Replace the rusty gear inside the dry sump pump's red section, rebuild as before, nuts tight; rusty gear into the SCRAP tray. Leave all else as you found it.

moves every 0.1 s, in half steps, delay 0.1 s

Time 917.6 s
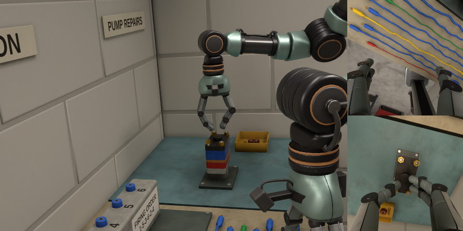C515 R522585542500600500400500491016t500483646i512516647m488516647e602531547 L538587374500600500482500598126t500575645i512426647m488426647e616536388

R494498485500384500500
R493496488500386500500
R492496486500384500500
R492498486500384500500
R492498486500384500500
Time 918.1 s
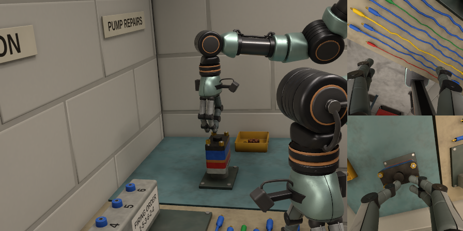C515 R520584539500600500461500408016t500483646i512516647m488516647e599532544 L538587374500600500482500598126t500575645i512426647m488426647e616536388

R492498486500382500500
R492498486500382500500
R493496488500386500500
R492496486500384500500
R494498485500392500500
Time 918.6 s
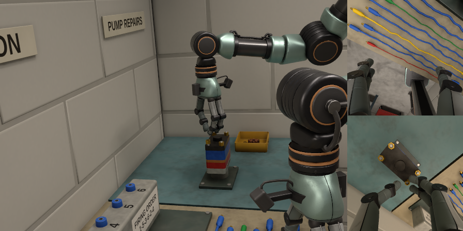C515 R517584535500600500562500422016t500483646i512516647m488516647e596532540 L538587374500600500482500598126t500575645i512426647m488426647e616536388

R495498489500410500500
R497502493500430500500
R498518494500454500500
R500534496500474500500
R504532498500490500500
